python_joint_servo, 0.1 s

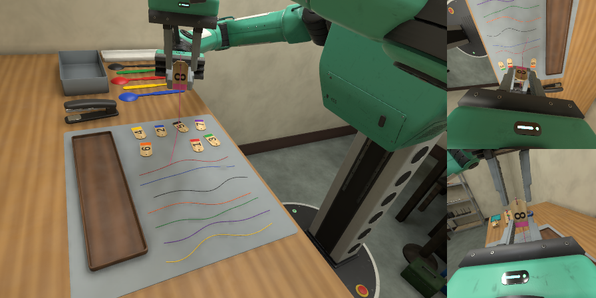R joints 43 61 -48 119 138 -23 114, 552 -136 231, 34 94 -1, 94 -34 1, 29. L joints 109 3 -90 78 110 -92 146, 558 -114 283, -2 -5 -100, 94 -35 0, 35. Torso joints 570. Base. Camera 746 374 483, -43 -67 -60, -88 45 13
right.servo_j([0.747, 1.063, -0.838, 2.083, 2.403, -0.403, 1.994])
right.gripper.move(0.029)
left.servo_j([1.894, 0.056, -1.565, 1.368, 1.912, -1.608, 2.541])
left.gripper.move(0.035)
torso.move(0.570)
base.move(0.000, 0.000, 0.000)

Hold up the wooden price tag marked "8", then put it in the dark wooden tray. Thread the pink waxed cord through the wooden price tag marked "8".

right.gripper.move(0.000)
left.servo_j([1.895, 0.057, -1.565, 1.371, 1.912, -1.608, 2.543])
left.gripper.move(0.044)
